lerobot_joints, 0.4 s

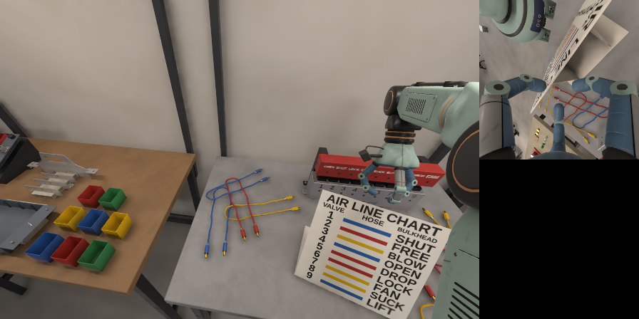R joints 12 29 74 -6 101 2, 429 -119 1140, -51 -2 -86, 84 -24 -49, 44, tips 0 -30 133, 26 15 132, -26 15 132. Torso joints 301. Base. Camera 54 222 1561, 75 11 -66, 14 -99 0
{"j1.pos": 11.7, "j2.pos": 29.3, "j3.pos": 73.8, "j4.pos": -6.2, "j5.pos": 101.0, "j6.pos": 1.8, "grip.pos": 31, "thumb_x.pos": 0.0, "thumb_y.pos": -30.1, "thumb_z.pos": 132.6, "index_x.pos": 26.1, "index_y.pos": 14.8, "index_z.pos": 132.1, "middle_x.pos": -26.1, "middle_y.pos": 14.8, "middle_z.pos": 132.1, "t1.pos": 300.6, "forward.pos": 0.0, "left.pos": 0.0, "turn_left.pos": 0.0}

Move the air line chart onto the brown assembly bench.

{"j1.pos": 20.8, "j2.pos": 28.1, "j3.pos": 77.9, "j4.pos": 11.0, "j5.pos": 98.8, "j6.pos": -3.2, "grip.pos": 31, "thumb_x.pos": 0.0, "thumb_y.pos": -30.1, "thumb_z.pos": 133.2, "index_x.pos": 26.3, "index_y.pos": 14.8, "index_z.pos": 132.2, "middle_x.pos": -26.3, "middle_y.pos": 14.8, "middle_z.pos": 132.2, "t1.pos": 300.6, "forward.pos": 0.0, "left.pos": 0.1, "turn_left.pos": 0.0}
